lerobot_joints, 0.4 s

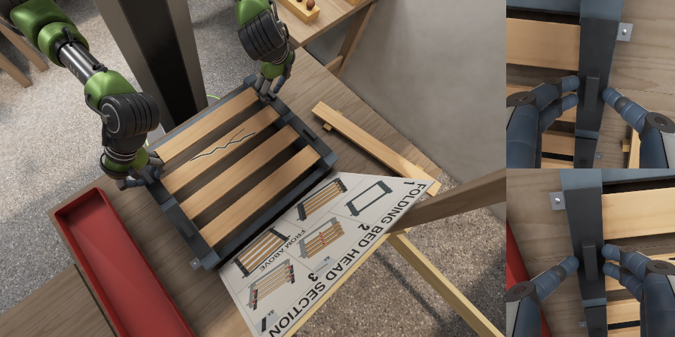R joints -20 -8 97 -36 -92 -86, 402 -160 85, -2 7 -100, -26 96 7, 26, tips 0 -22 145, 12 21 146, -12 21 146. L joints -9 -23 109 -33 -101 -67, 294 235 84, 2 -7 -100, -26 96 -7, 26, tips 0 22 146, 12 -21 147, -12 -21 147. Torso joints 770. Base. Camera 707 -34 724, -32 18 -93, 42 91 4
{"right_j1.pos": -20.1, "right_j2.pos": -8.1, "right_j3.pos": 97.3, "right_j4.pos": -35.7, "right_j5.pos": -92.1, "right_j6.pos": -85.6, "right_grip.pos": 21, "right_thumb_x.pos": 0.0, "right_thumb_y.pos": -22.2, "right_thumb_z.pos": 145.3, "right_index_x.pos": 11.5, "right_index_y.pos": 20.9, "right_index_z.pos": 146.3, "right_middle_x.pos": -11.5, "right_middle_y.pos": 20.9, "right_middle_z.pos": 146.3, "left_j1.pos": -9.4, "left_j2.pos": -22.5, "left_j3.pos": 109.0, "left_j4.pos": -32.7, "left_j5.pos": -101.1, "left_j6.pos": -67.4, "left_grip.pos": 21, "left_thumb_x.pos": 0.0, "left_thumb_y.pos": 22.1, "left_thumb_z.pos": 145.6, "left_index_x.pos": 11.5, "left_index_y.pos": -20.9, "left_index_z.pos": 146.7, "left_middle_x.pos": -11.5, "left_middle_y.pos": -20.9, "left_middle_z.pos": 146.7, "t1.pos": 770.0, "forward.pos": 0.0, "left.pos": 0.0, "turn_left.pos": 0.0}

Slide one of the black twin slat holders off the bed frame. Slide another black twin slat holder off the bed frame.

{"right_j1.pos": -20.0, "right_j2.pos": -8.1, "right_j3.pos": 97.1, "right_j4.pos": -35.7, "right_j5.pos": -91.8, "right_j6.pos": -85.6, "right_grip.pos": 17, "right_thumb_x.pos": 0.0, "right_thumb_y.pos": -18.2, "right_thumb_z.pos": 145.3, "right_index_x.pos": 11.5, "right_index_y.pos": 17.9, "right_index_z.pos": 146.3, "right_middle_x.pos": -11.5, "right_middle_y.pos": 17.9, "right_middle_z.pos": 146.3, "left_j1.pos": -9.7, "left_j2.pos": -22.5, "left_j3.pos": 108.9, "left_j4.pos": -32.7, "left_j5.pos": -101.2, "left_j6.pos": -67.1, "left_grip.pos": 16, "left_thumb_x.pos": 0.0, "left_thumb_y.pos": 18.1, "left_thumb_z.pos": 145.6, "left_index_x.pos": 11.5, "left_index_y.pos": -16.9, "left_index_z.pos": 146.7, "left_middle_x.pos": -11.5, "left_middle_y.pos": -16.9, "left_middle_z.pos": 146.7, "t1.pos": 769.9, "forward.pos": 0.0, "left.pos": -0.1, "turn_left.pos": 0.0}
